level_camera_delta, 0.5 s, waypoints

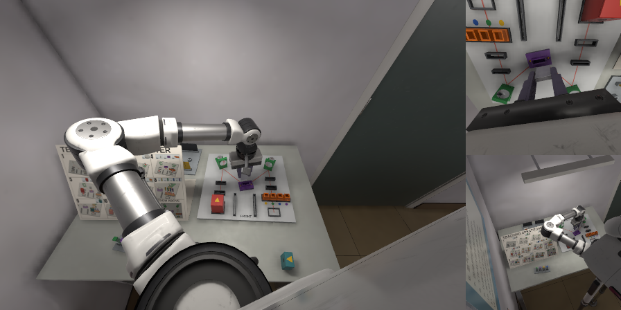R 46 554 398, 0 100 1, -98 0 -20, 29. Base. Head -20 48. Camera 655, 0 74 67, 100 0 0

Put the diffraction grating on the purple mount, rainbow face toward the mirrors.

R509512495500504500491 B500500500 E500500
